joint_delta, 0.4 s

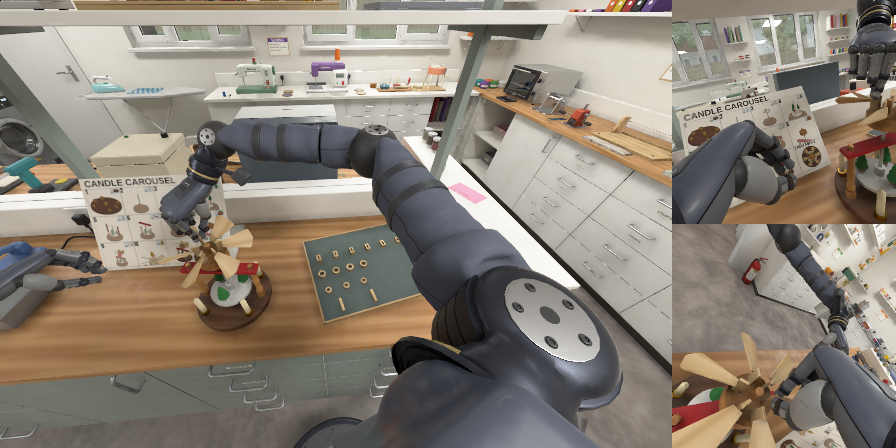R joints 95 30 -94 73 128 -64 -66, 594 -55 263, 11 9 -99, -16 98 8, 0, tips 16 37 124, 17 50 125, 7 45 63, -10 43 56, -22 42 51. L joints 65 33 -54 52 123 -61 -42, 685 152 212, -9 -62 -78, -69 60 -40, 5, tips 15 -37 125, 21 -57 126, 4 -57 126, -12 -57 122, -28 -60 109. Torso joints 780. Base. Head -41 43. Camera 112 -55 637, 55 -48 -68, -66 -75 0

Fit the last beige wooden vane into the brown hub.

R494510500516491519501500t502511497i501495498m500499501r500500500l500500500 L500500500501500500501501t500501501i500500500m500500500r500500500l500501500 B500500500 E500500
